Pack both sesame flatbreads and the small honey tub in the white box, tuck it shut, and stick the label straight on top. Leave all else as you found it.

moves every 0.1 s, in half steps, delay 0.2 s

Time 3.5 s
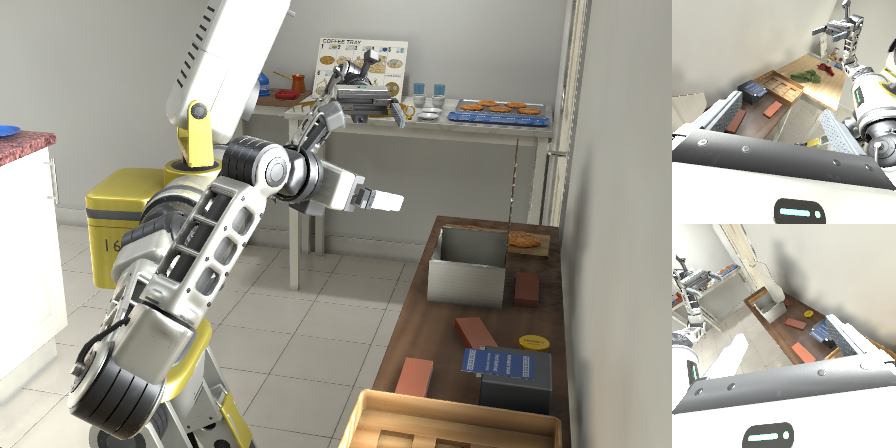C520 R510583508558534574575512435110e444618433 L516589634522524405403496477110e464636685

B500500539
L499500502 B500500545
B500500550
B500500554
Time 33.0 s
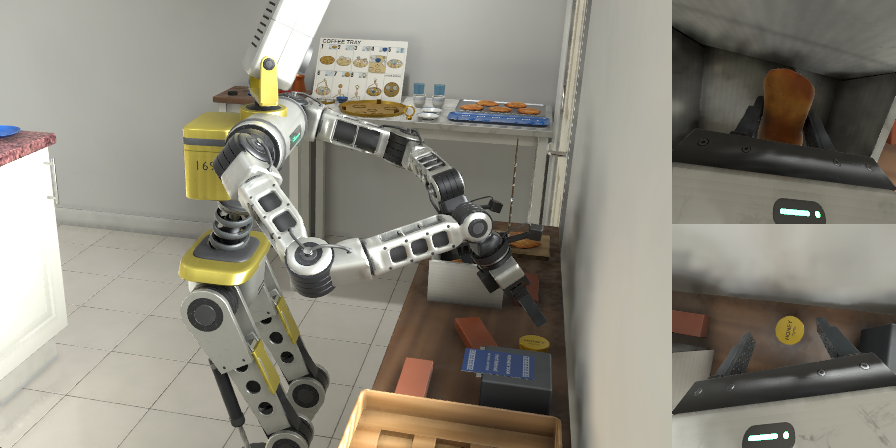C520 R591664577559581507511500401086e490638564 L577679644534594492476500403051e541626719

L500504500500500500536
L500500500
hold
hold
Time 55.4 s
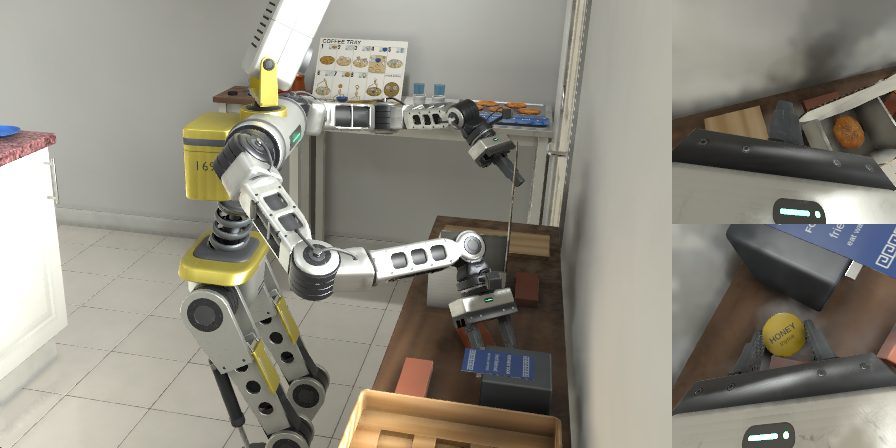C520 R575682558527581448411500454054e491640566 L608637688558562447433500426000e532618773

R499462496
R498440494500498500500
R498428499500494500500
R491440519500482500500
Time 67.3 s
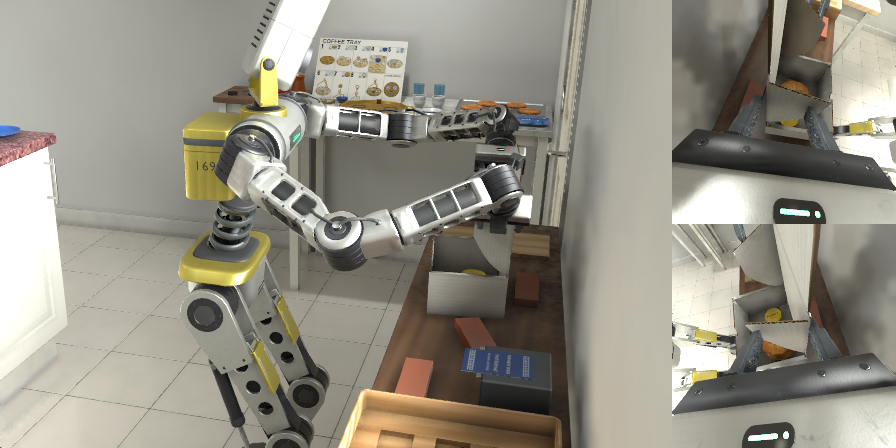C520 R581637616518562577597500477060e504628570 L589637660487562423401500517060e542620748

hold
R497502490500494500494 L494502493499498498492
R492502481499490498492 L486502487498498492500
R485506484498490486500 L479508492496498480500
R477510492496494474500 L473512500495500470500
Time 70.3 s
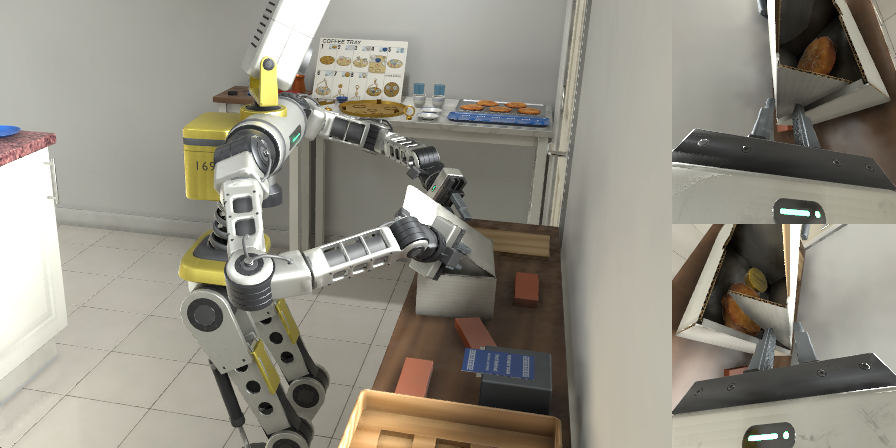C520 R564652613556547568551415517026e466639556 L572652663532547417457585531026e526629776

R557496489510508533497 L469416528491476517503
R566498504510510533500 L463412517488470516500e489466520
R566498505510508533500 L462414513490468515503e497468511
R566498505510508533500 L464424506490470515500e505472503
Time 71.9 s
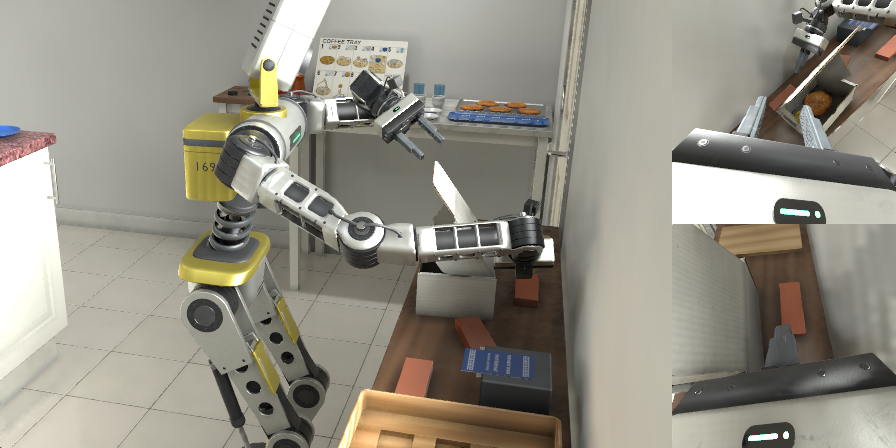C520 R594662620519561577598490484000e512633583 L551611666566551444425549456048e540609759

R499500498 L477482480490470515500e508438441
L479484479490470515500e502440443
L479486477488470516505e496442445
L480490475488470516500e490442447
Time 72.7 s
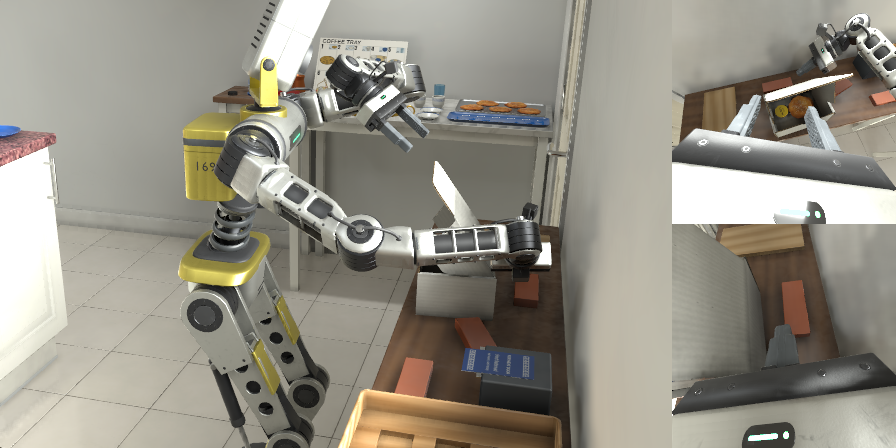C520 R594662620518561577598491484000e512633583 L542605655573562470448521417062e541584729

L495538447488470516503e477466442
L495548441488470516500e474468439
L499554440490472515500e471472438
L500548450491476513500e478490446
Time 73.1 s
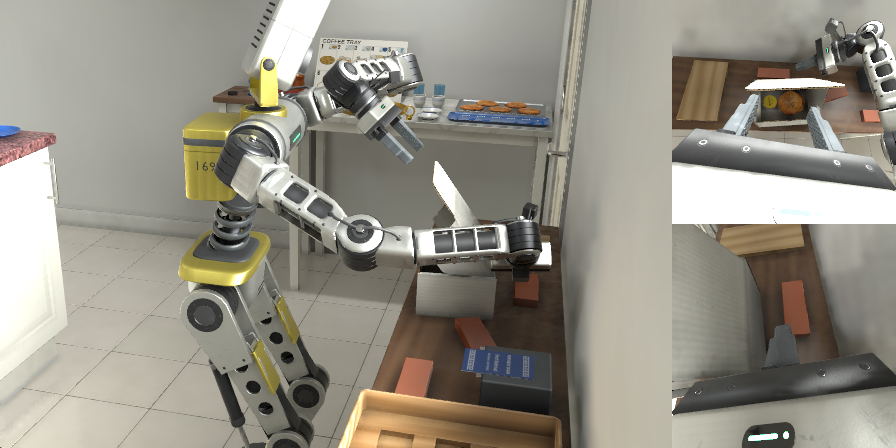C520 R594663620518561577598491484000e512633583 L540612644570569482468508406068e536577715

L499534463493482511500e490508459
L500518479
L500506494499498502503
hold
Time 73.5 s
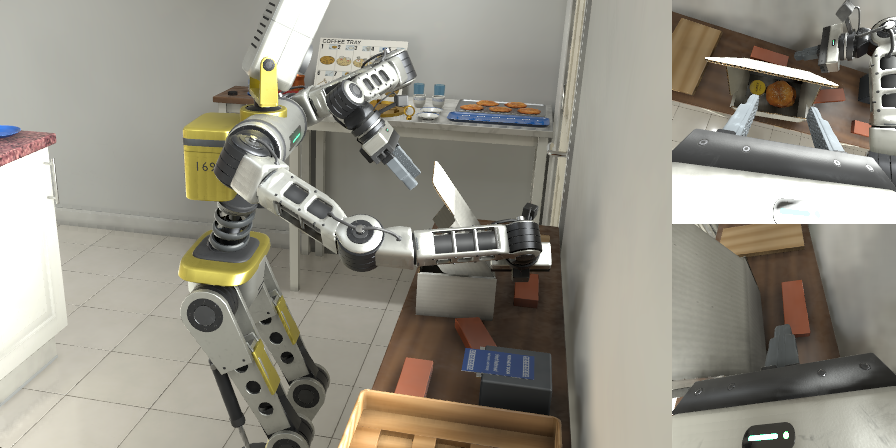C520 R594662620518561577598491484000e512633583 L540621634566574490484500401068e533576706

hold
hold
hold
R475500499500498500500 L517512495502500506500
R451500496 L538526487501500512500
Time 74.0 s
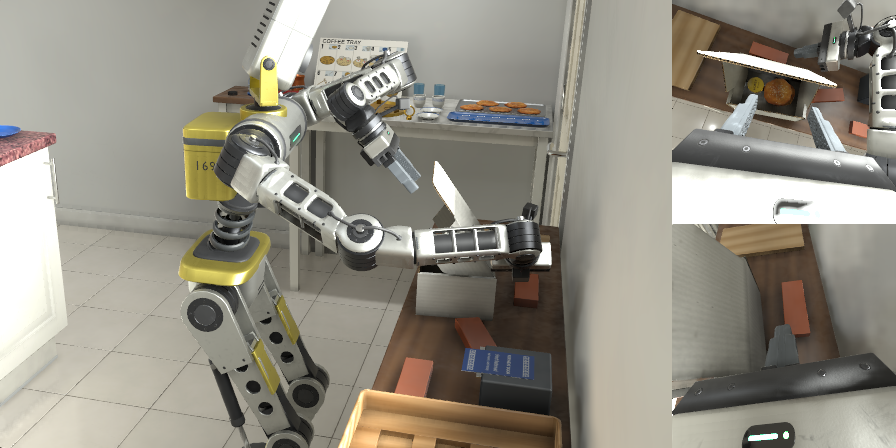C520 R594662620518561577598491484000e512633583 L540621634566575490485500401071e533576706

R455502495 L551536481502500514500
R466500499 L555540482502500514500
R482500503 L546536486
L535528492
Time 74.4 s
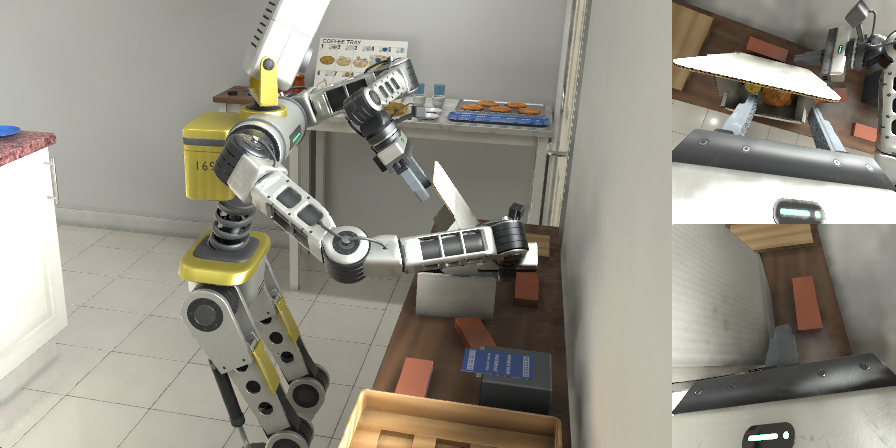C520 R586663619518561577598491484000e505637576 L547626631560579491485500401071e535581706

L528524496
L526520496499500496500
L522510498499500488500
L520502496496500480500
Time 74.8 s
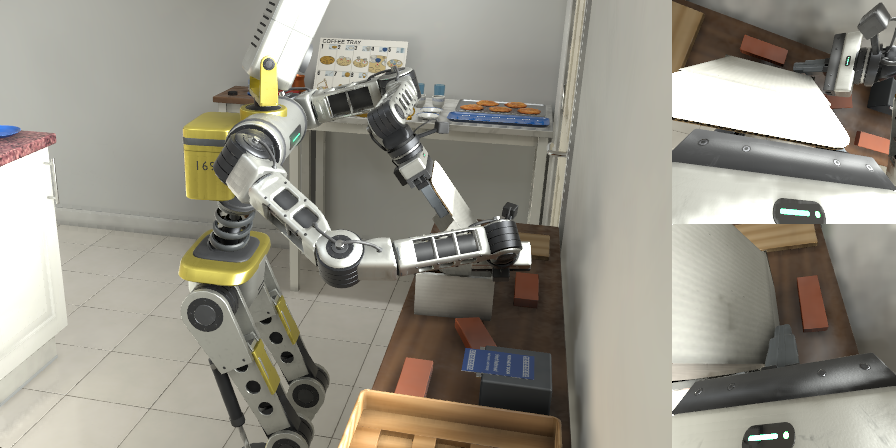C520 R584662620518561577598491484000e503638575 L556633629557581491485500401071e536586705

L522502496496500474500
L522504498496500472500
L516506497496500474500
L512508499498498480500
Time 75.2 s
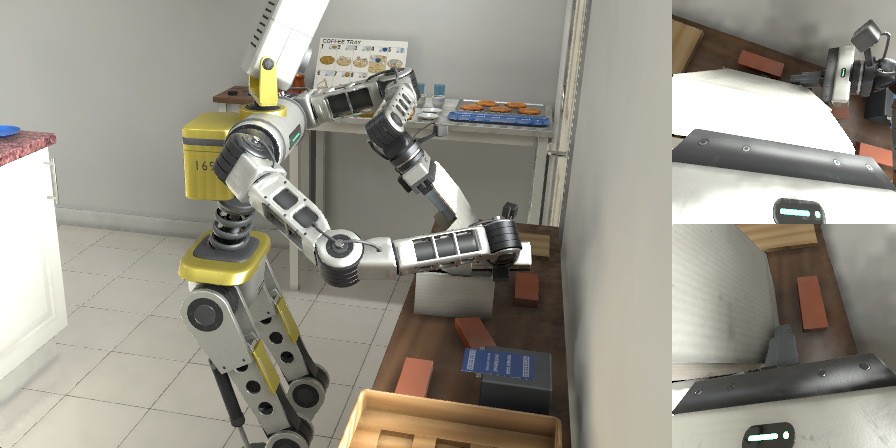C520 R584662620518561577598491484000e503638575 L560633628570571488484499401071e536585705

L510508499499500490500
hold
L508508500502498499500
hold
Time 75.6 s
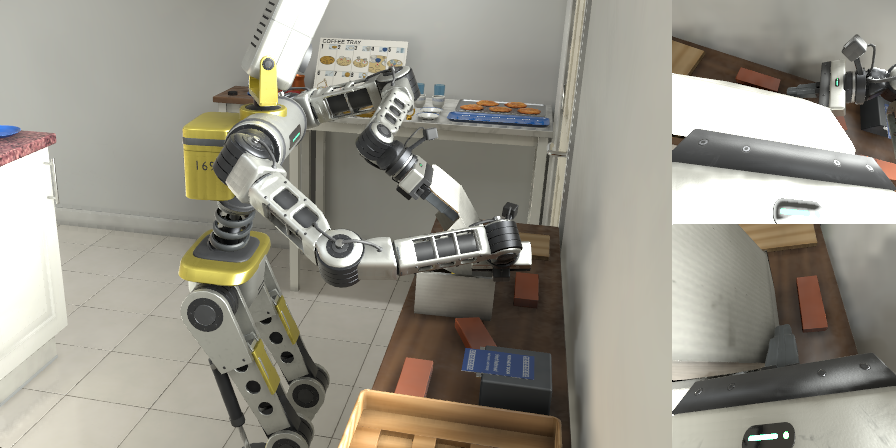C520 R584662620518561577598491484000e503638575 L561633628578562486483499401071e536585704

L506508498
L504510499
L498518501
L492528502501500504500
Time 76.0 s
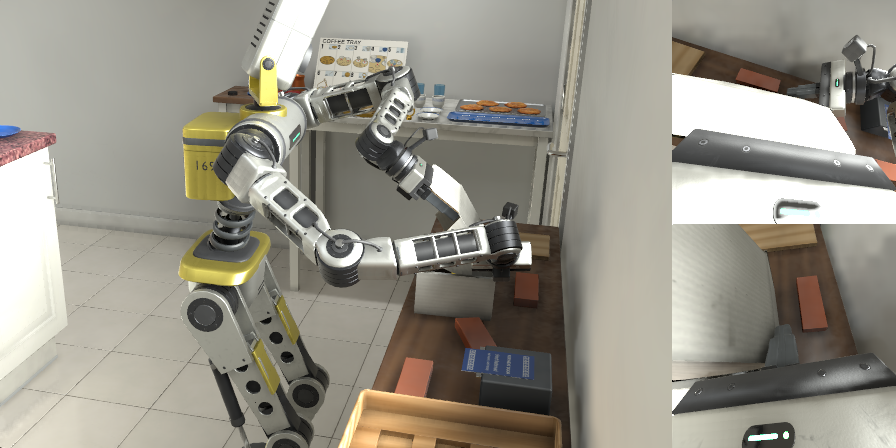C520 R584662620518561577598491484000e503638575 L561633628578561487484499401071e536585704

L486546502502500506500
L484560503504498507500
L486564502502498508500
L488564501502500508500
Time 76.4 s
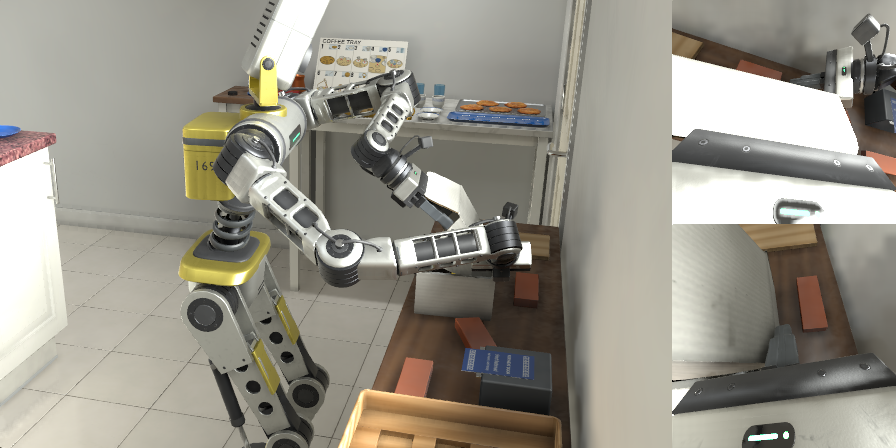C520 R584662620518561577598491485000e503638575 L557641629576564488484500401071e536588703

L492564502502500508500
L498562501
L510560499501500504500
L520556498
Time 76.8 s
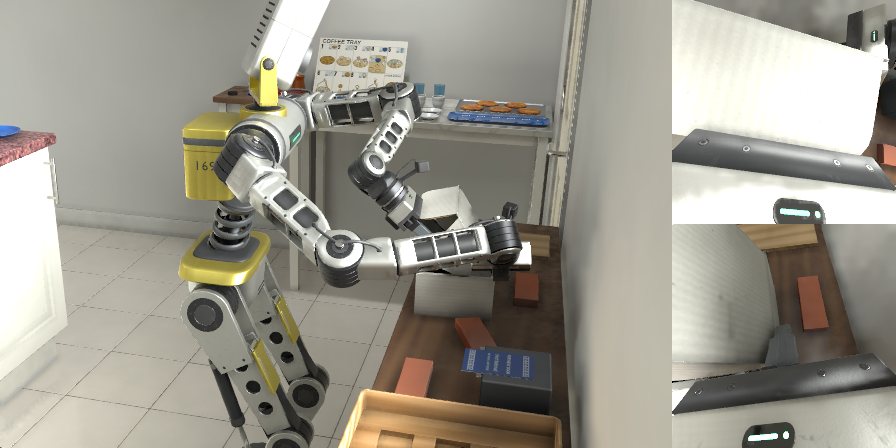C520 R584662620518561577598491485000e503638575 L555655629573567488484500401071e537595701

L522544498
L516528497
L492500502501500504500e497490497
L466474506502500506500e499478502
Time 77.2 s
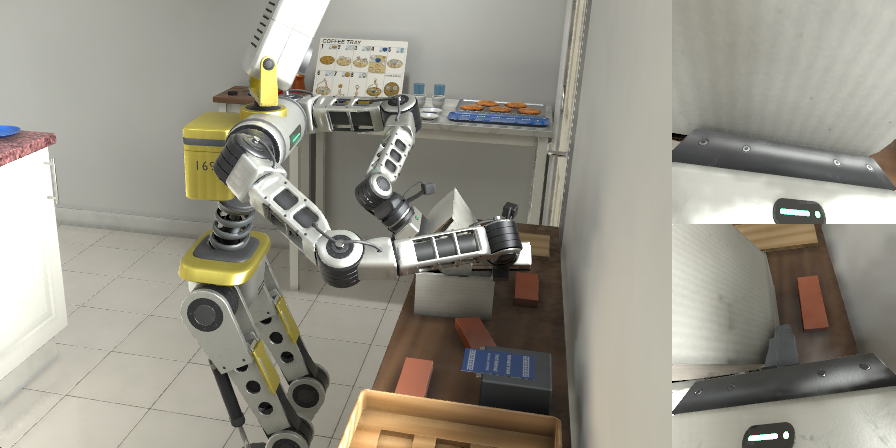C520 R584662620518561577598491485000e503638575 L559664628572568488484500401071e537601700

L450444508502500508500e497466505
L444424508501498510500
L436418509502498508500
L432418510
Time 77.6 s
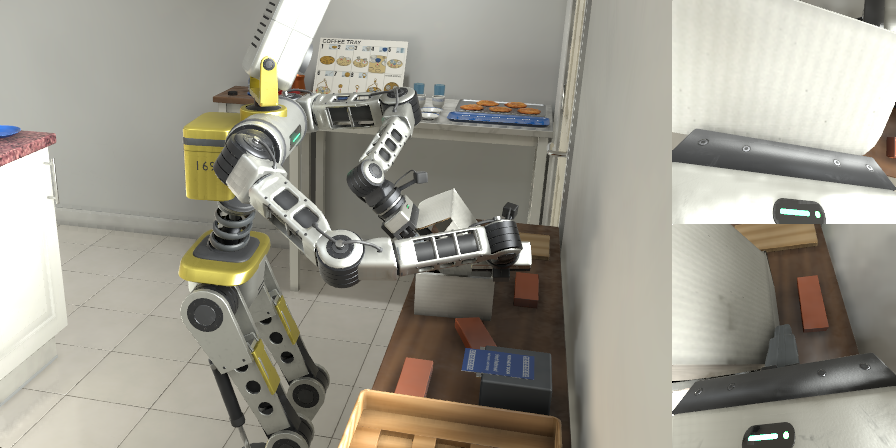C520 R584662620518561577598491485000e503638575 L550653630568572489484499401071e537594701

L434422511502504501500
L445426510507508502508
L477444507515516500500
L507464502520524496506
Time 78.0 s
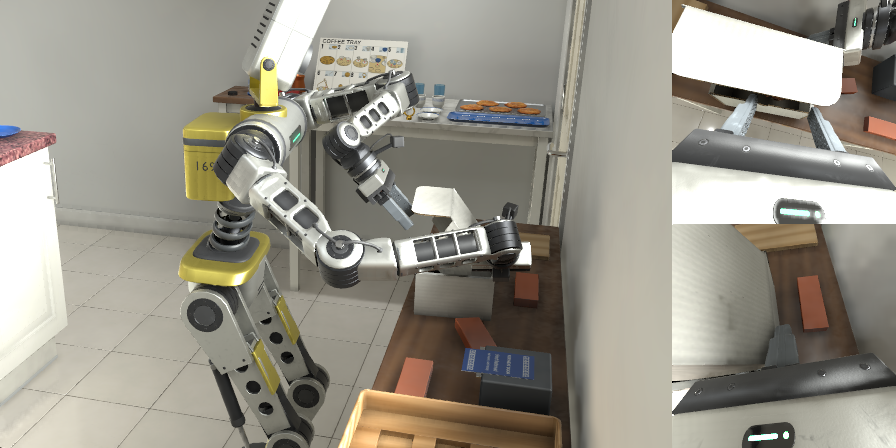C520 R584662620518561577598491485000e503638575 L536636632567574489482502402079e534585701

L521470502520528496500
L523472501522530496507
L523472501522528496500
L523472501522528496507
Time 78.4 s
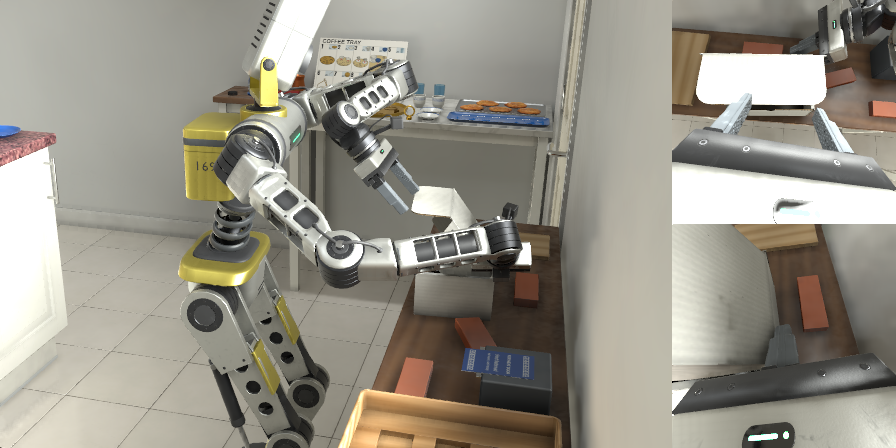C520 R584663620517561577598491485000e503638575 L539629633566574487462518409092e534580705

L524472503522528496500
L524472503522528496507
L523472501520530496500
L523474501520528496504
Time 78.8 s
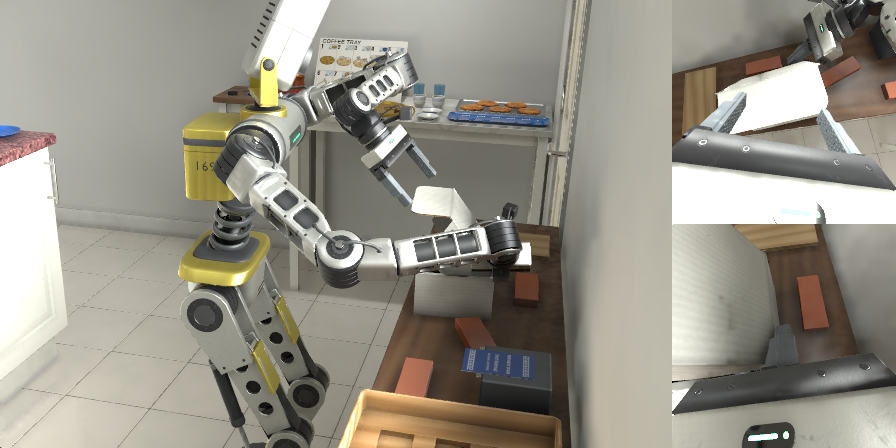C520 R584663620518561577598491485000e503638575 L544623633566574485445534424106e534576709

L519478501517522495500
L513484500513516496500
L507492502506510498500
L502498501
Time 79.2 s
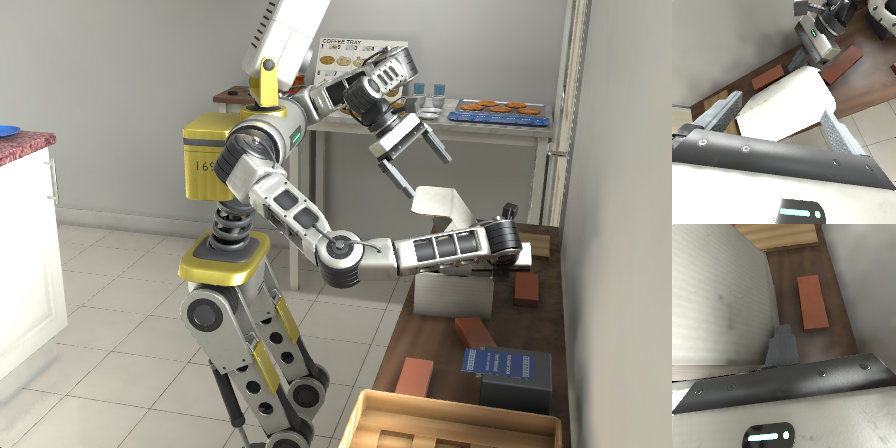C520 R584663620518561577598491485000e503638575 L548618634565574483434544439110e534574712

L500500500500500500500
L499500498
hold
R499500498 L504504499
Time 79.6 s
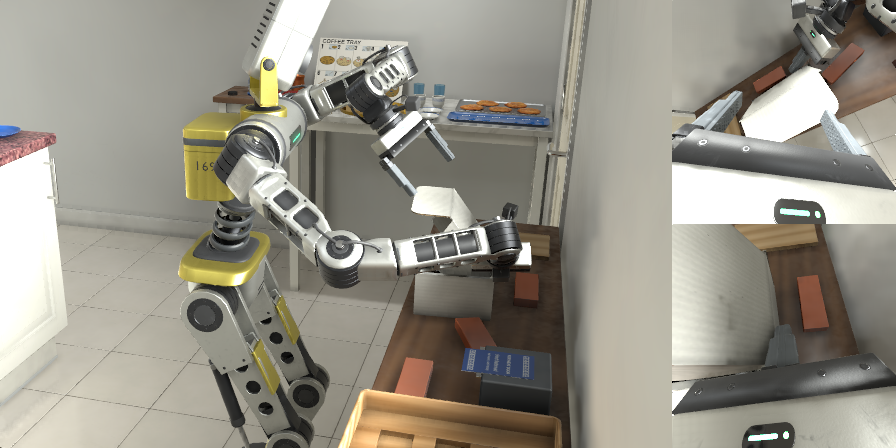C520 R584663620518561577598491485000e503638575 L549617634565574482433545441110e534574713

R495500497 L520516496
R493502496 L534532494
L532550497
L524564497
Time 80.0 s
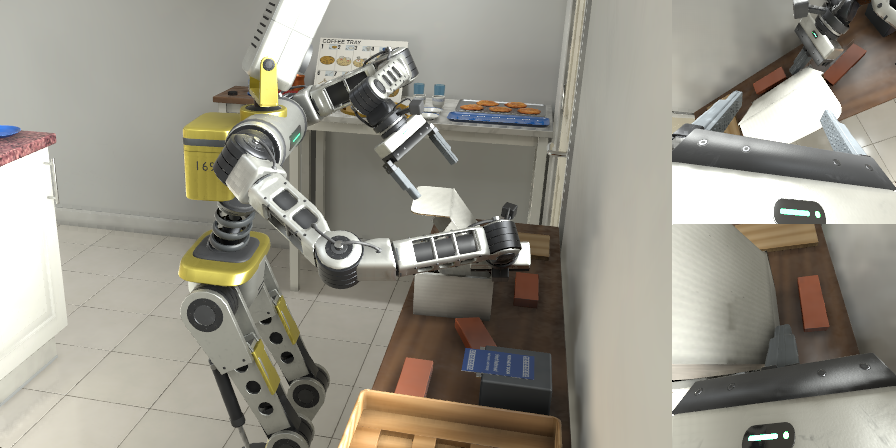C520 R583662620518561577598491484000e502638574 L552620633565574483433545441110e534575713

L513566502
L507566508500500500489
L502566508
L499564502502500499473
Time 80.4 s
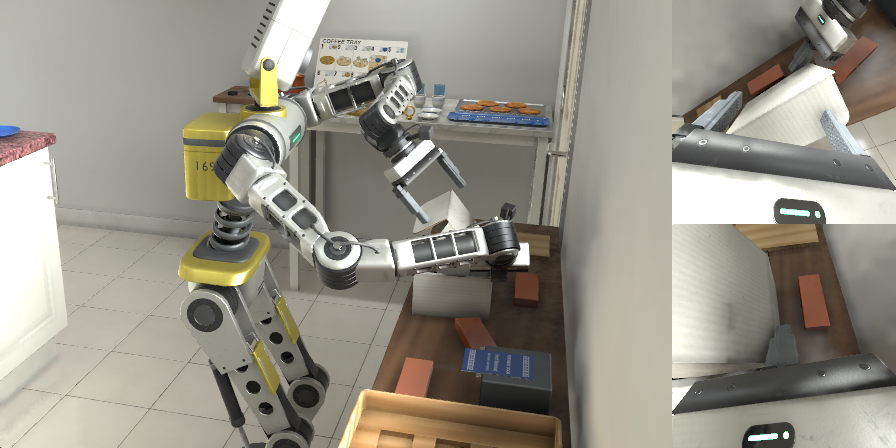C520 R583662619518561577598491484000e502638574 L556635633565574482433544441109e538583713

L494558495
R498504501498500501500 L491550492
L486546494
L481546499
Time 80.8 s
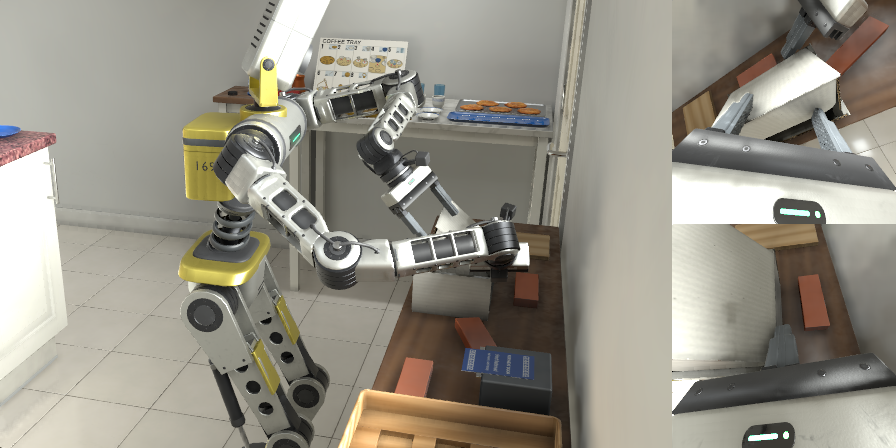C520 R583662619518561577598491484000e502638574 L554647633565574482432545442082e539589710

L470544503
L460542506500500500497e497514482
L468544503e497514484
L484548503
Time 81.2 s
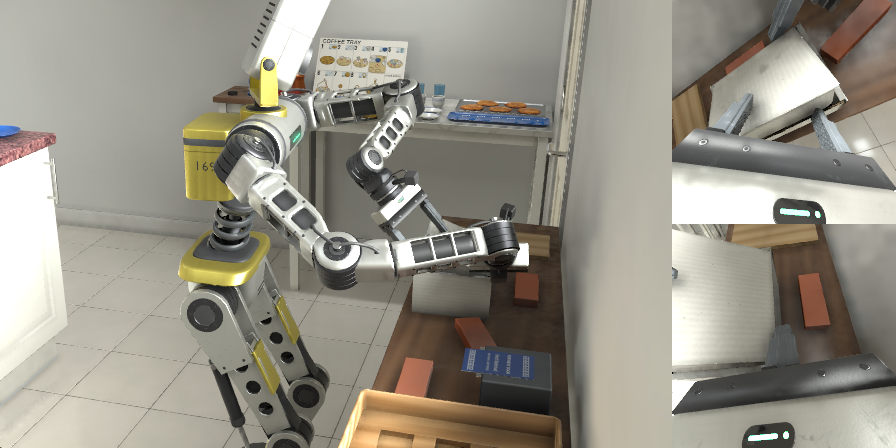C520 R583663619518562577598491484000e502639574 L549655633565574482433545442082e539593707

L492550502
L500534500
L500514500
hold
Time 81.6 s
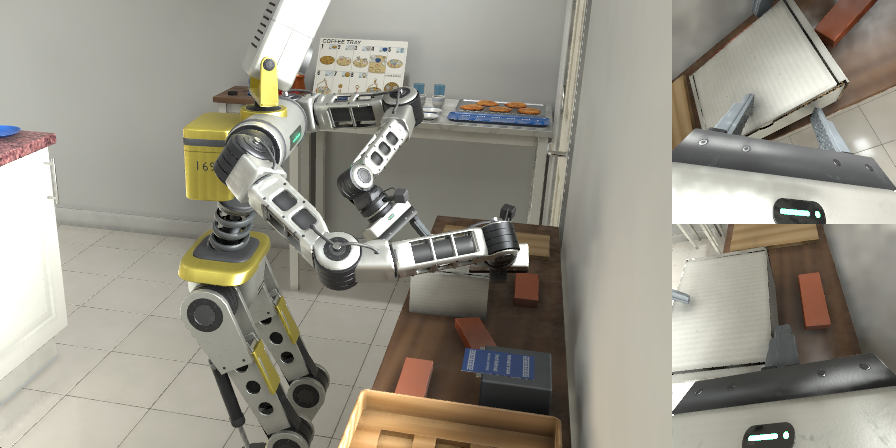C520 R583663619518562577598491484000e502639574 L545665634565574483433546442079e539597704

hold
hold
R509478495 L500502500
R517456489500500500510 L500504500
R511452467498502494506 L506504505
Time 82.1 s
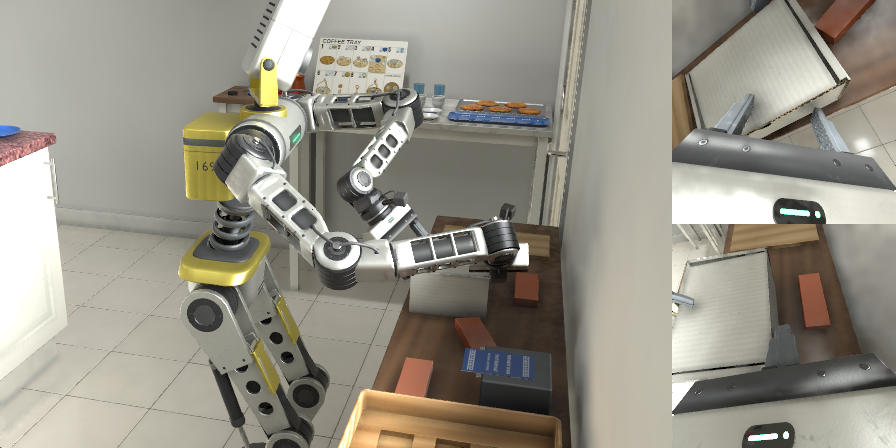C520 R584661619518562577598491484000e502637574 L545666634565574483433546442080e539598704

R497458447495502485500 L512504511
R478478427493504477500 L518504520
R464500419492504473509 L522504525
R458508414491504469500 L524504524
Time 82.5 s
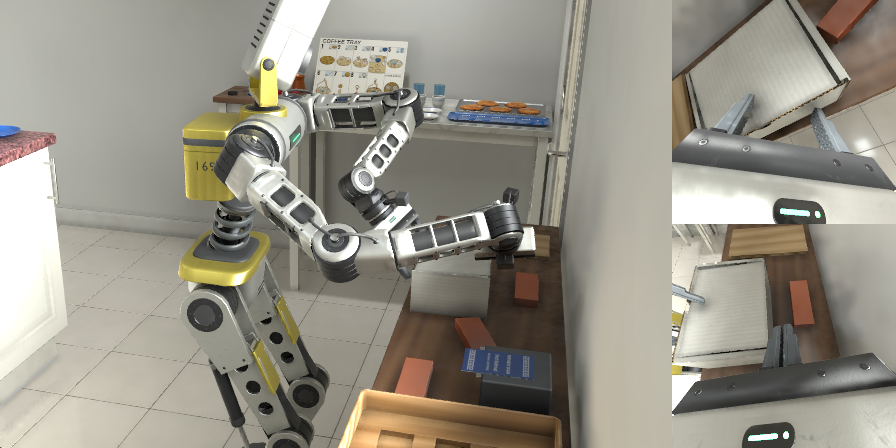C520 R583652608526562574597480483002e498634568 L547666636565574482433546442079e540598706

R457508412491504469504 L524504524
R457508412492504471500 L524504526
R456508415492504471504 L524504526
R456508415491504469500 L519504522
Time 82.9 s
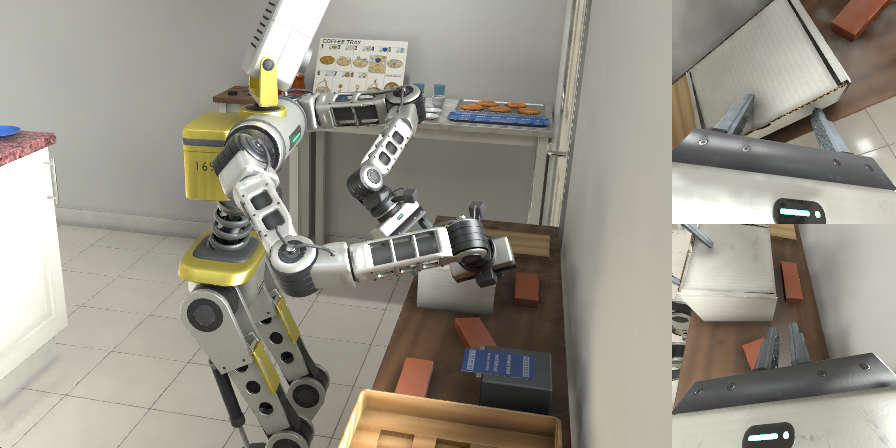C520 R573654588543559569589457482015e480635558 L552666641565574482433546442080e541597712

R458508414491504469505 L513500517
R458508414492504471500 L503482512
R456508413490504472504 L497458509497500503488
R456506413489504470500e440494495 L509438516492502507500
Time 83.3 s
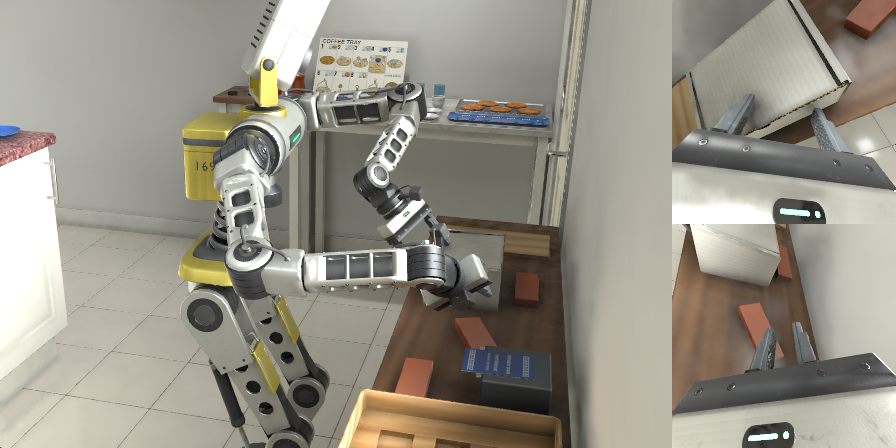C520 R564656569558552563575437483024e462633552 L554664644565574483433545442079e542595716

R456504415491504469504 L529434529486506508470
R456506415492504471500 L547448538479508513500e501480608
R457506417492504471500 L557468544473510516481
R463506432493504475500 L562484546473510516500
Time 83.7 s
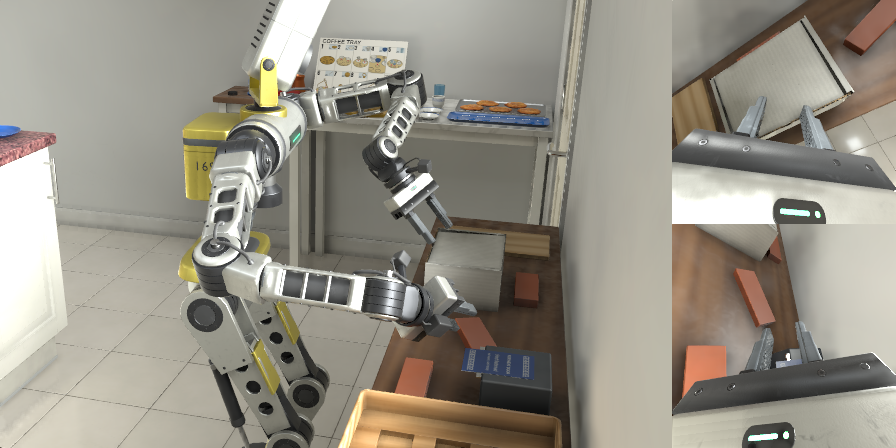C520 R553656550571541557558420486032e451632552 L560651650559576472427534440048e543590733

R473506452495502483500 L564494546473510516482
R486504475497502490500 L564498546473512516500
R496502493499500498503 L560498547473512514489
L549496540479508513500
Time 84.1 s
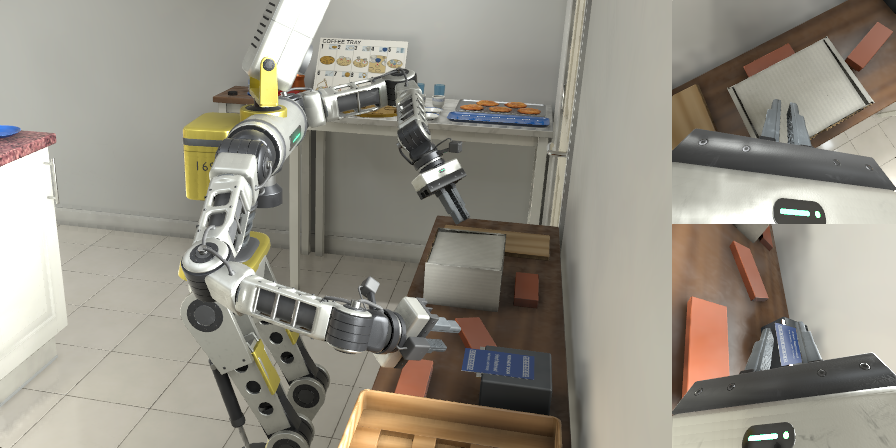C520 R547657538578533554545412488032e448636553 L574649660546575452419512442011e539595757

R500502500 L538498529484506509500e485508534
L520498513
hold
L500500500500500500500
